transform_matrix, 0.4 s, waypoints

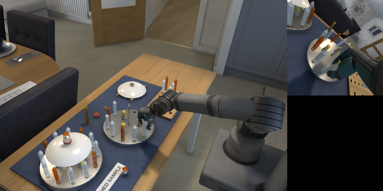R 459 118 924, 0 -1 -100, 95 -32 0, 15, tips 13 20 104, 13 59 106, 6 37 61. Base. Camera 143 774 1607, 36 -72 -59, -88 -47 4
matrix: 0.321 0.947 0.000 0.459 0.947 -0.321 -0.005 0.118 -0.005 0.002 -1.000 0.924; gripper: 0.015; thumb: 0.013 0.020 0.104; index: 0.013 0.059 0.106; middle: 0.006 0.037 0.061
base: 0.000 0.000 0.000

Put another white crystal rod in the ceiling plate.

matrix: 0.322 0.947 0.000 0.461 0.947 -0.322 -0.005 0.065 -0.005 0.002 -1.000 0.971; middle: 0.006 0.037 0.063
